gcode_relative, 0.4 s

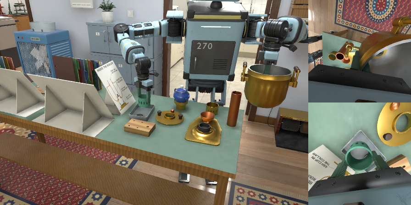R 357 -398 893, 0 1 -100, 66 75 0, 70. L 552 178 1115, 1 0 -100, 98 -21 1, 5. Base. Camera 1571 -201 1458, -89 -10 -44, -11 99 0

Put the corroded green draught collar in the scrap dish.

T1 G91 G1 X-0.5 Y-2.0 Z-31.0 A0.0 B0.0 C0.0 S60.6
T2 G91 G1 X0.0 Y0.0 Z0.0 A0.0 B0.0 C0.0 S0.0
